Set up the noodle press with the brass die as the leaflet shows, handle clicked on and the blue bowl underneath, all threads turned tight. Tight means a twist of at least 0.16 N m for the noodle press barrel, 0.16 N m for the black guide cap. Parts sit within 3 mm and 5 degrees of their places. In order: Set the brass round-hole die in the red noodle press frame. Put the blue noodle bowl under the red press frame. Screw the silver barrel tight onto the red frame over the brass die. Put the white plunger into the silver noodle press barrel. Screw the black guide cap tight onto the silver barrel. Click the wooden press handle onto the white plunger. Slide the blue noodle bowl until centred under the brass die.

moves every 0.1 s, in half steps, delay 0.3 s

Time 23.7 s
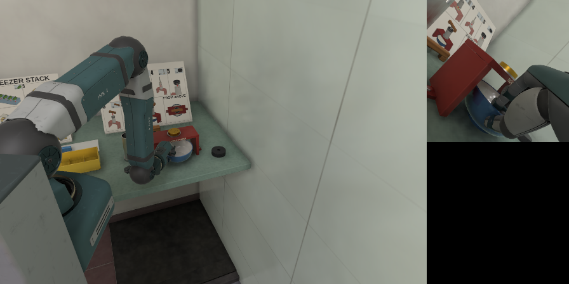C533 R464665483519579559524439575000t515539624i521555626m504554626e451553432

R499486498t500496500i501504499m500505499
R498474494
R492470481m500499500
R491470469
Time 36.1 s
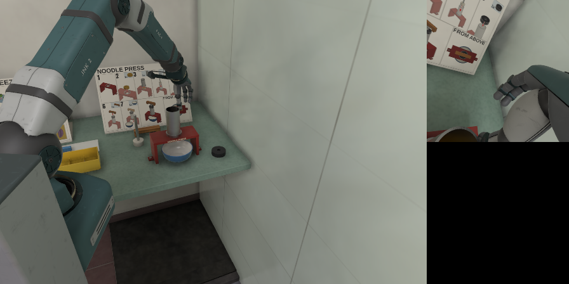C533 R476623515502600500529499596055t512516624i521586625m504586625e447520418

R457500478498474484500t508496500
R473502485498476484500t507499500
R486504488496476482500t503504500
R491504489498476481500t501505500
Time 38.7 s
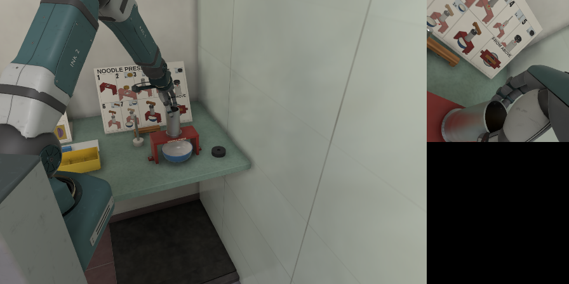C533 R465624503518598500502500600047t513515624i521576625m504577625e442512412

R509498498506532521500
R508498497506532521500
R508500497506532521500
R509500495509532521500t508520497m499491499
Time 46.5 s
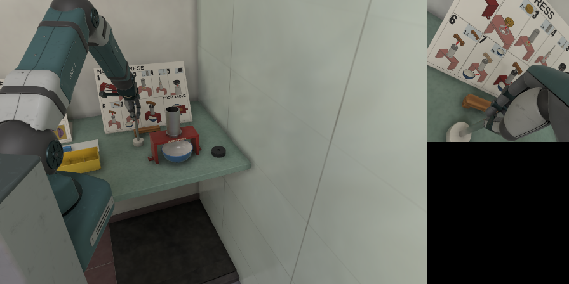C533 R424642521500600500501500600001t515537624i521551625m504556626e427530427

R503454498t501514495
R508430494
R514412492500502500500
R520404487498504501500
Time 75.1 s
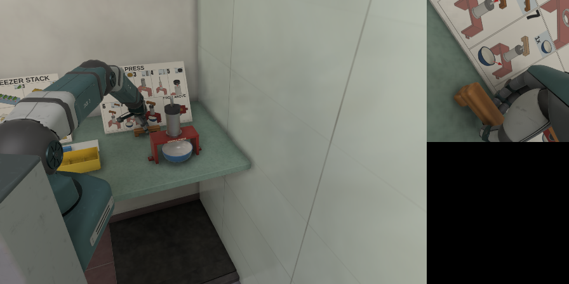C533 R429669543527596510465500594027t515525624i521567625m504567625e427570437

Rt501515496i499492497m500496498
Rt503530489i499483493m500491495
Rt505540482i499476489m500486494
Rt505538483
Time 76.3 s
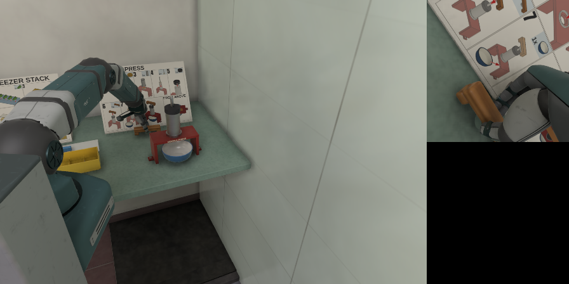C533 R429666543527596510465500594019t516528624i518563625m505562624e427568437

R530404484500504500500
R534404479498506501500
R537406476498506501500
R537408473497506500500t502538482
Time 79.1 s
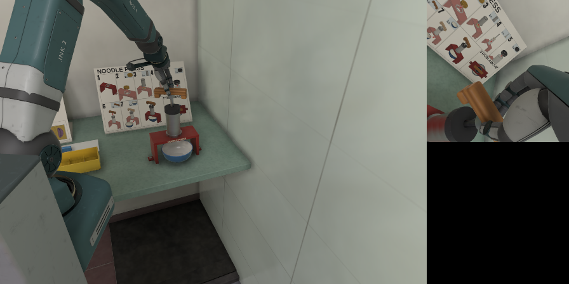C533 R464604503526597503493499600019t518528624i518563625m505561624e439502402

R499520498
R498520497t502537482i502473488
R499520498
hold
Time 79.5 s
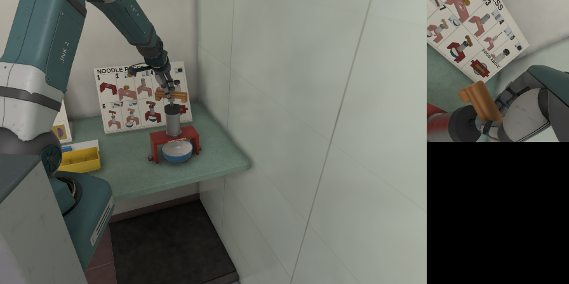C533 R465607503526597503493499600019t517529624i517564625m503562624e439504404

Ri496476490m501487495
R498516497
Rt505529489i495483494m500489496
R498506497t502510498i499494499m500496499
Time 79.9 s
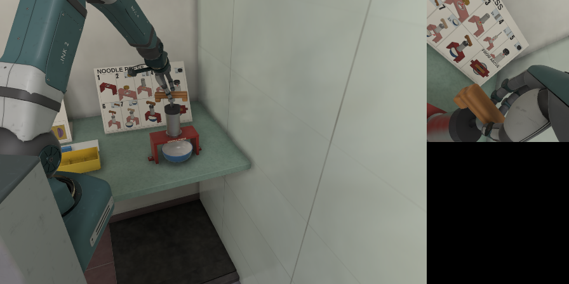C533 R465608503526597504493498600019t513529623i526562625m504563625e439504404

R498498497t500498500i502500500m500501500
R497498500t501496500i503502499m500502499
R499498498t501495499i502504499m500504499
Rt502490500i500510500m500510500
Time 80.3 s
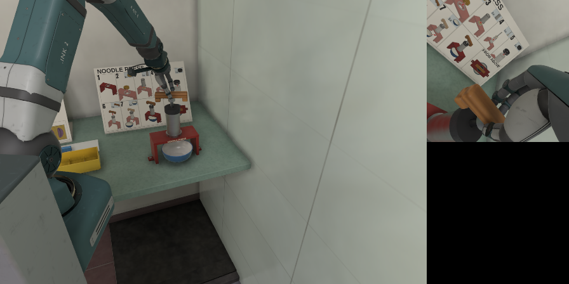C533 R465607503526597503493498600021t513528624i524564626m504565625e439504404

R500494500t501493500i497510500m500510500
R500480500t501496501i496506500m500505500
R500462500i496501500
R500456500
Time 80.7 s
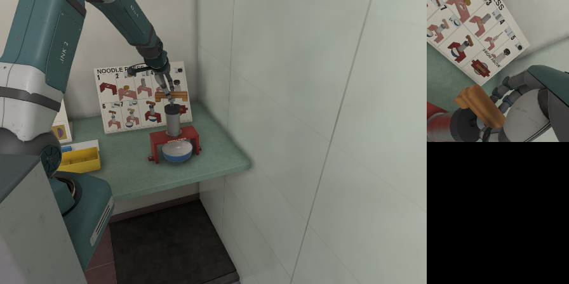C533 R464607503526597503493499600036t514521623i526571625m504572625e439504404

R500458500
R500476500i499500500
R500492500
hold
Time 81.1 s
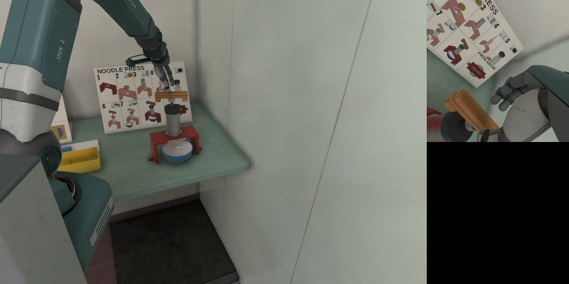C533 R464599503526597503493499600041t515519624i522574625m504575625e438501401

hold
R507500499507506502500
R514502499514512505500
R523504497519518508500
R529504498523522510500
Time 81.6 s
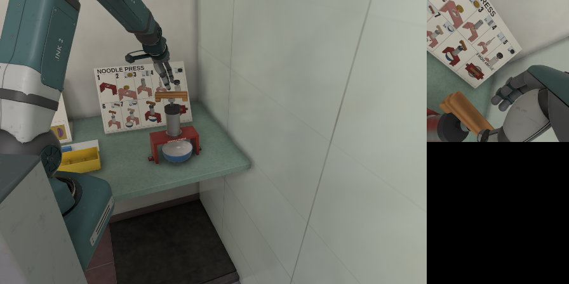C533 R464597503526597503493499600041t515519624i521574625m504575625e438500399

R529504498524522512500
R529504495524522512500
R530504497526522510500
R530504497526520510500
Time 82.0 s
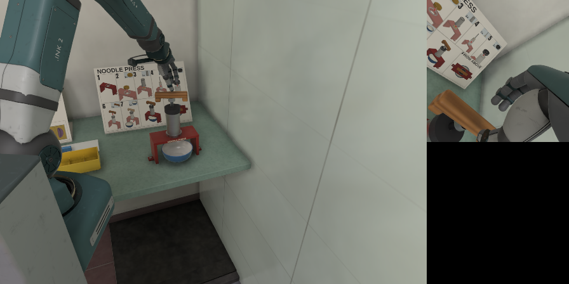C533 R469598503521597513506485599041t515519624i521574625m504575625e439500398

R528508496523518510500
R523514497522514508500
R516526498515510506500
R508532501
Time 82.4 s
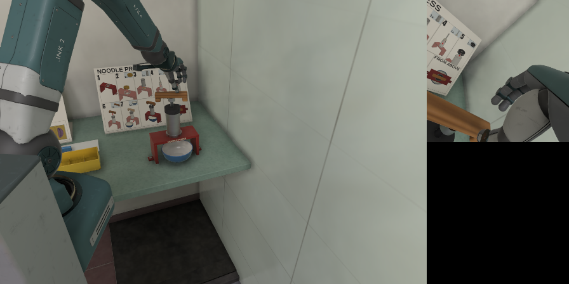C533 R475598503516594529524468592041t515519624i521574625m504575625e442500397

R507524509
R509508518
R508500524
R506498523
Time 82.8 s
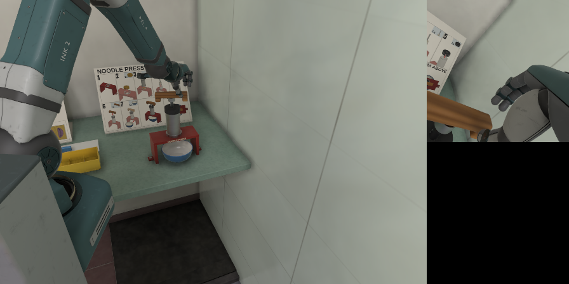C533 R478603503514592538532460586041t515519624i521574625m504575625e444503400

R501500514
R500500503
R501494494t501501500
R500486490
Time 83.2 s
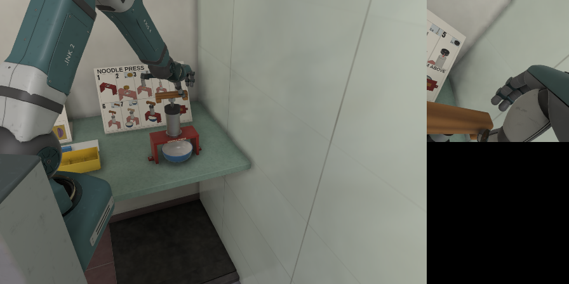C533 R480604507514592538532460586041t515519624i521574625m504575625e445505403

R499472493
R500460497
R500460500
R500468500
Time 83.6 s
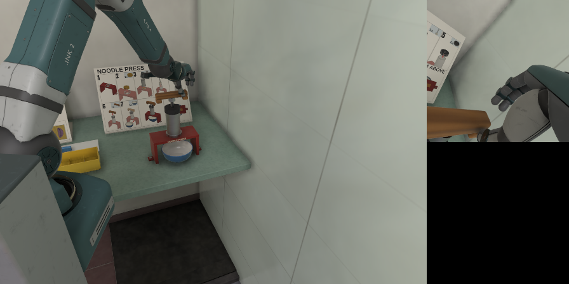C533 R480603507514592538532460586041t515519624i521574625m504575625e445504402

R500482500
R500494500
hold
hold
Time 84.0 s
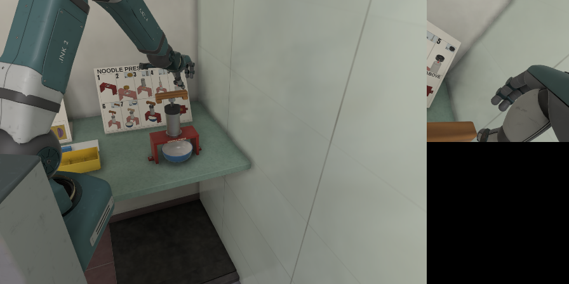C533 R480595507514592538532460586040t515519624i521574625m504575625e443501398

R501506484500502500500t500511500i500489500m500489500
R501516466
R502530448496504501500t500501500i500498500m500499500
R501544433492504503500t501512497i500493498m500497499
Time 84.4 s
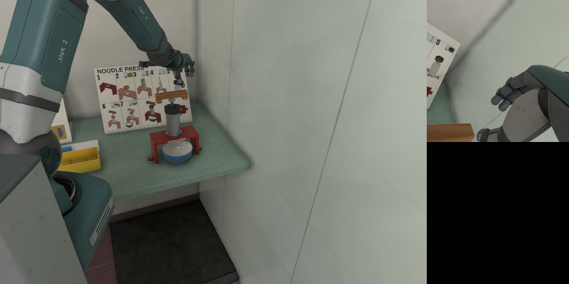C533 R480594506514592538532460586040t515520624i521574625m504575625e443501398

R497554428489504506500t500503500i500498500m500497500
R494562431488504504500t501514496i500490498m500494499
R491568436487502505500t503527489i499481493m500490497
R487572441485502507500t500504499i500498499m500499500
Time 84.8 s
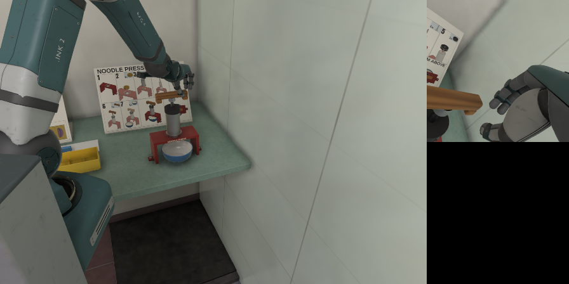C533 R480602494514593534535463586020t516531623i521564624m504567625e443499395

R485576448485502507500t501510497i499494498m500496499
R483580452485500507500t499485505i500508503m500504502
R482580461485500507500m500503502
R484578470488500504500t499487504
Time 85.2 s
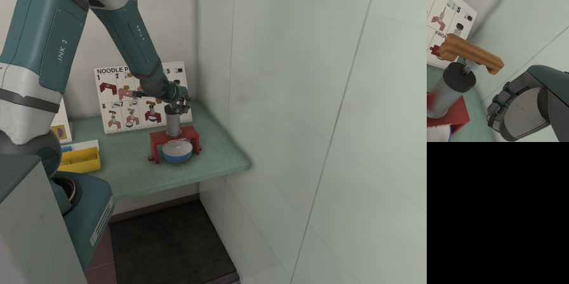C533 R477617480510596524538474588000t516544620i521556623m504560623e445500396

R488564481492498503500
R493544491494500502500
R498522497
hold
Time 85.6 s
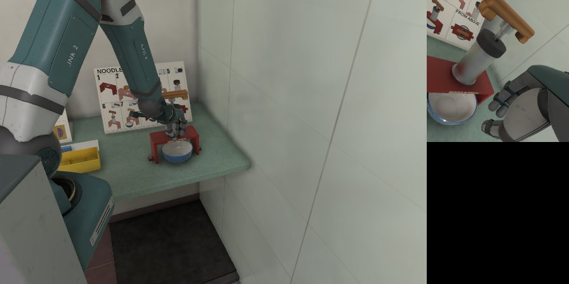C533 R473635471506599515539484591016t515531624i521563625m504563625e448506403

hold
hold
R503518500509500495500
R507536499519502492500
R510550500527502489500
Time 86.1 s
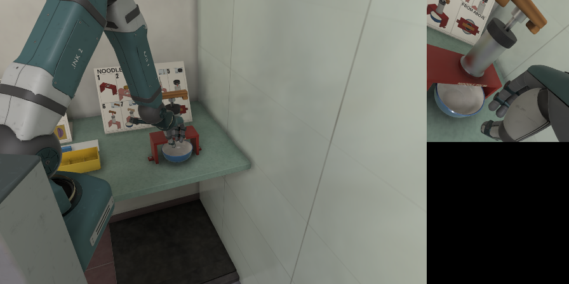C533 R473639471505599513539486591017t515530625i521563625m504563625e449509406

R512556499530502487500
R510560497530502487500
R512560499532502485500
R513560500532502485500
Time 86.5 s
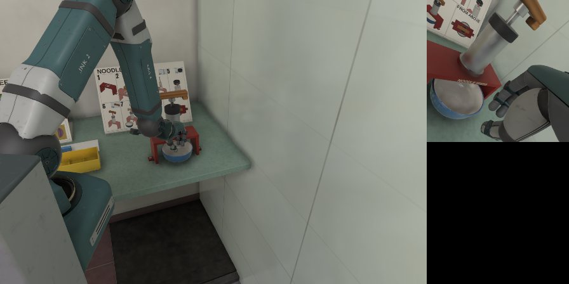C533 R474646471511596525539473588017t515530625i521563625m504563625e453517413

R510556500530502487500
R505542506523500490500
R498528514515498493500
R493512521508496497500
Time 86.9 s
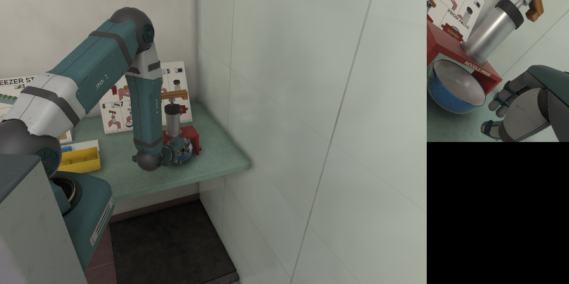C533 R477658472521586546536449578017t515530625i521563625m504563625e459539424

R490502523502496499500
R489500521500496500500
R490500520500496500500
R490500520500496500500
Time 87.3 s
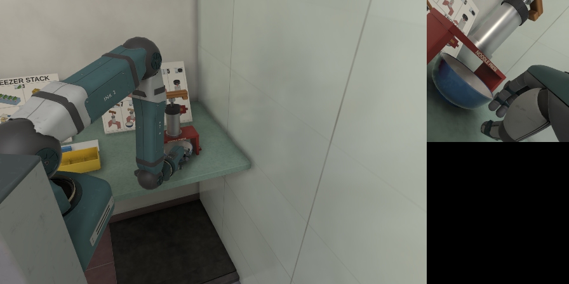C533 R477665475525579556532438572017t515530625i521563625m504563625e460553428

R490498520
R491498517500496500500i501501501
R491498517
R494500512
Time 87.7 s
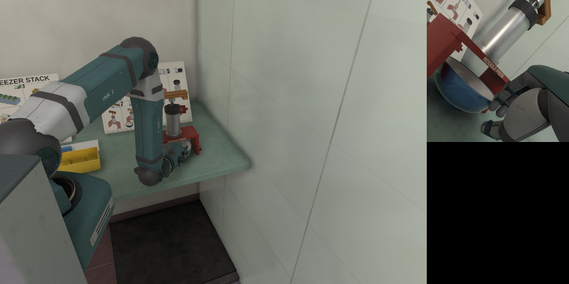C533 R475665479524579557530438573017t515530625i521562625m504563625e458553429

R498500501i500501500
R506496485498502501500
R512488473497504502500
R511476471491504505500
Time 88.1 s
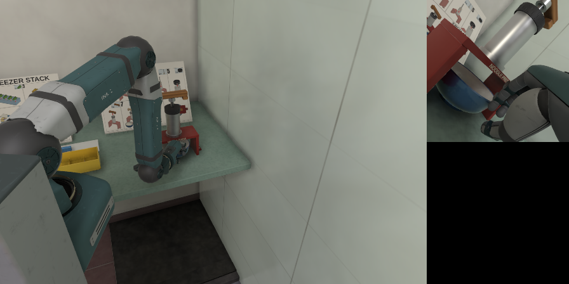C533 R473665483523579557529438573018t515530625i522563626m504563625e456552430

R508464474484504505500
R500456480476502508500
R495448487471500512500
R494444489470500513500
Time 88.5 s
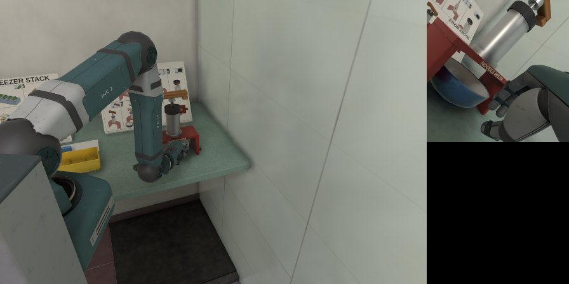C533 R475662478523581554532441574018t515530625i521564626m504563625e458548428

R494444489470500513500
R495446491470500513500
R495448491471500512500
R495458491475500510500
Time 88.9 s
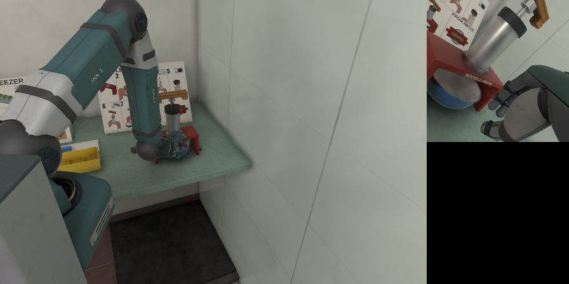C533 R474652474516592537536460584018t515530625i521564626m504563625e455527420

R497470492481500508500
R499484498
R500494500
hold
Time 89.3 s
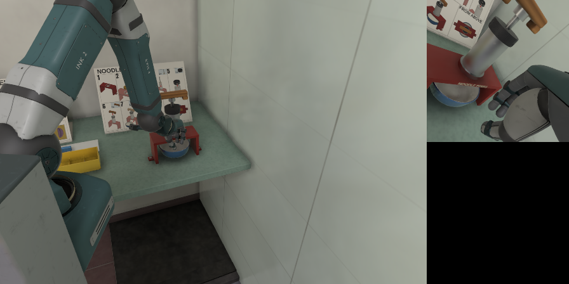C533 R473641471507598517539481590018t515530625i521564626m504563625e450511409

hold
hold
Rt514506499i500513501m500506502
Rt538523491i502541497m499528505
Rt549541476i504559487m500558499
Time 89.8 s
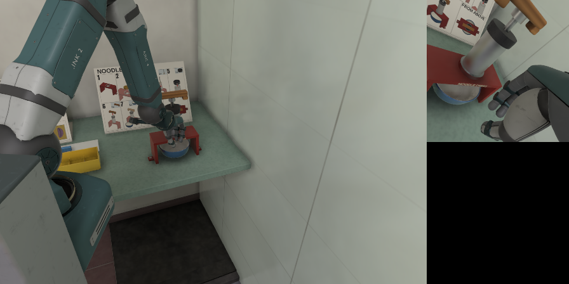C533 R472639471506599513539486591018t515530625i521564626m504563625e449509406

Rt536553462i505562473m500570484
Rt504555456i503537478m501559474
Rt490537470i501517487
Rt491515488i500507493m500509493
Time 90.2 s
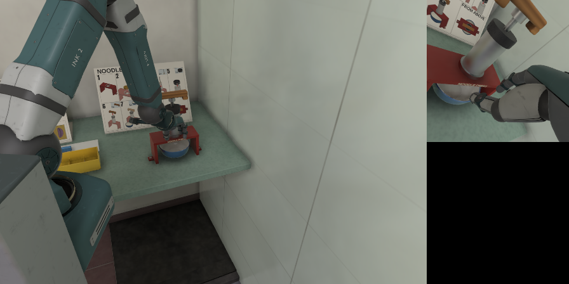C533 R472639471506599513539486591036t561558611i524612620m504605630e449509406

Rt495501501i501500500m500490507
Rt495492511i502490508m500450521
Rt489486516i502476518m501406498
Rt480481515i502479515m501406452
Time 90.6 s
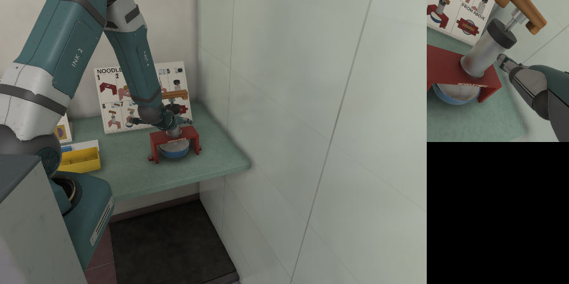C533 R472639471506599513539486591028t560602575i526640601m504648608e449509406

Rt478484509i501480512m501443441
Rt486491503m500485460
Rt493498499i500494503
Rt499497501m500500494
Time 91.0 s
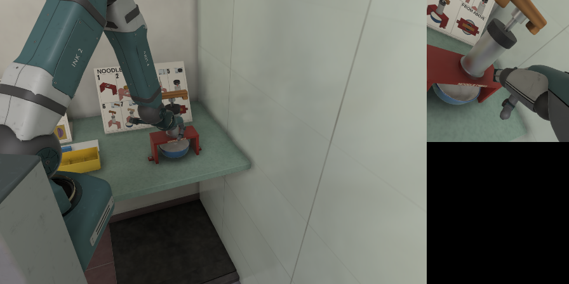C533 R472639471506599513539486591000t543586593i529618617m505543592e449509406

R500504500t500497501m500501495
R498518501508500497500
R497536500515500493500
R496548498518498491500t499500500
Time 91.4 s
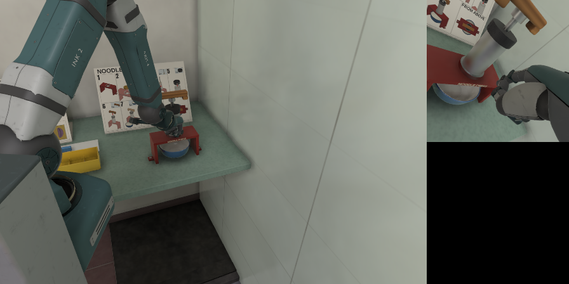C533 R472639471506599513539486591000t533580594i529610622m505539566e449509406

R496554498521498491500
R496556498521500491500
R496556498523500490500
R496556498523500490500
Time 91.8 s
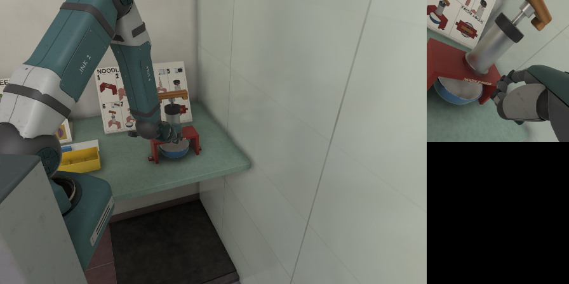C533 R472647471511596524537474589000t533578595i529610622m505540564e452516412

R496556498523500490500
R496554498521500491500
R497548502519500492500
R492530519512496496500
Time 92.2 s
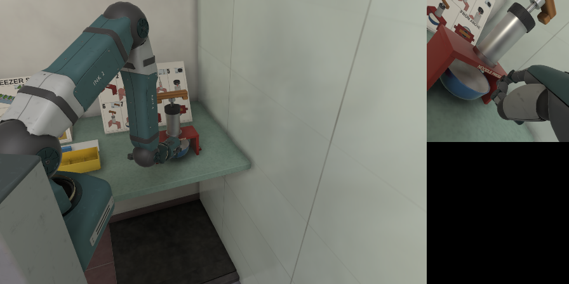C533 R472659471517590540534457583000t532578595i529610622m505540564e456533423

R487514533506494498500
R487512533
R491516525500496500500
R496516511
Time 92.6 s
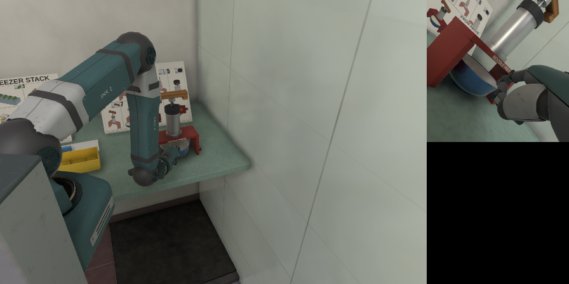C533 R470668474520584550531446578000t532578595i529610622m505540564e457550429

R500514497
R503508488500502500500
R506502485
R504500489
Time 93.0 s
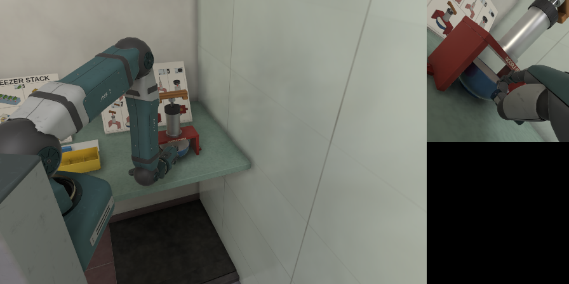C533 R469671478519584551529446579000t532578595i529610622m505540564e455553430

R502498496
R498488501
R500478503
R506480488500502500500
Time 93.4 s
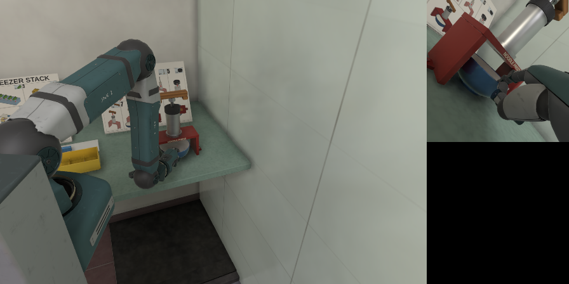C533 R470671476520584551530446578000t532578595i529611621m505540564e456554430

R512486470500506500500
R514488466498506501500
R514484469494506502500
R509466485487504505500
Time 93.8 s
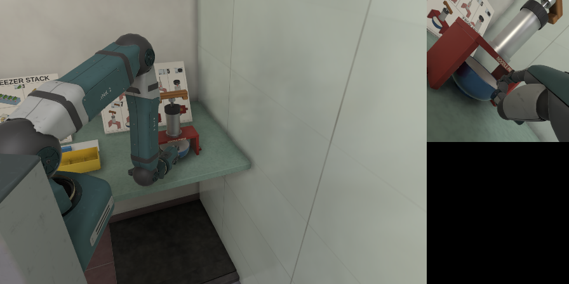C533 R470668474520584550531446578000t532578595i529610622m505540564e456551429

R504446502479500509500
R502434506473500511500
R502432506471500512500
R502432509471500512500
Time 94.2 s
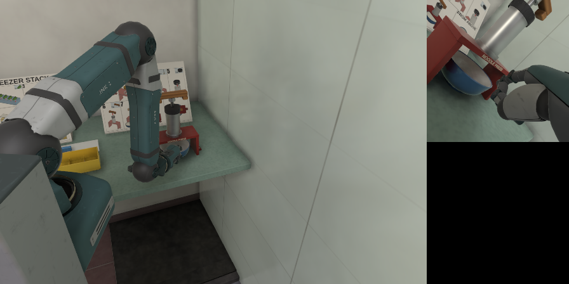C533 R473662469519588544535452581000t532578595i529610622m505540564e458544426

R502432509471500512500
R501440507476500511500
R501452504481500508500
R500472503488500504500
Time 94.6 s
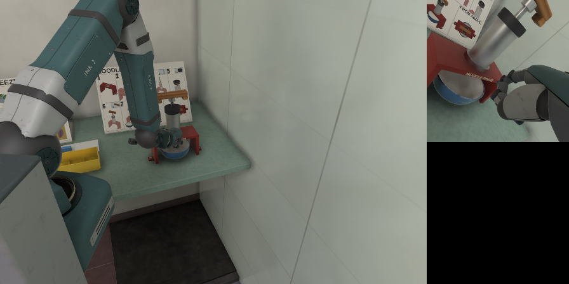C533 R473648470511596524538473589000t532578595i529610622m505540564e453521416

hold
hold
hold
R500500500500500500500
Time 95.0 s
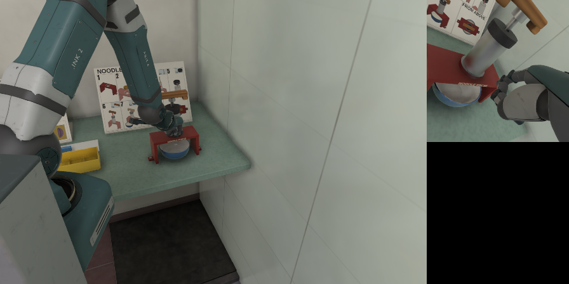C533 R472639470506599513539486591000t532578595i529610622m505540564e449509407

R500502500
R496516498506498498500
R491532495512498496500
R486546495515498493500
R486550495517498492500
R485552494519498492500
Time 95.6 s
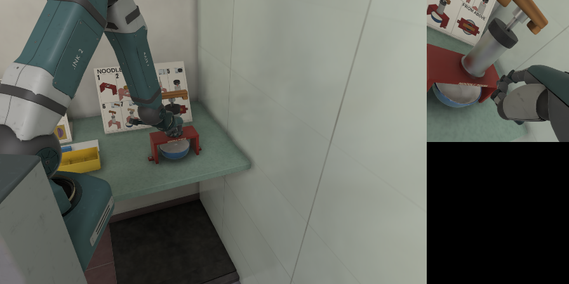C533 R472640470506599514538484591000t532578595i529610622m505540564e450510408

R484552492519498492500
R484552492518498494500
R485552494518496494500
R485552494518496494500
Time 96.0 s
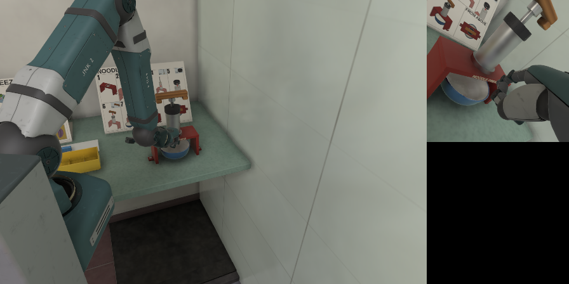C533 R469651470511596527536471589000t532578595i529610622m505540564e452521417

R485552494518496494500
R485550494518496494500
R486546495518498494500
R491534505512498496500
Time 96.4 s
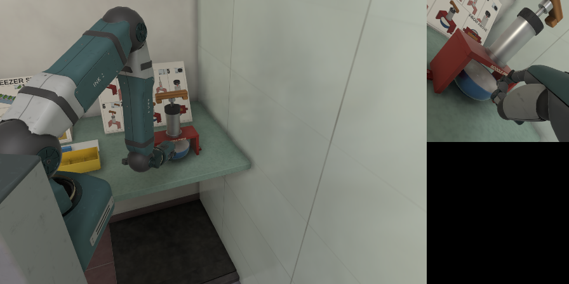C533 R466662469515590540532457585000t532578595i529610622m505540564e454538426

R497520515506498498500
R499508518
R501500517
R501498512i500501499
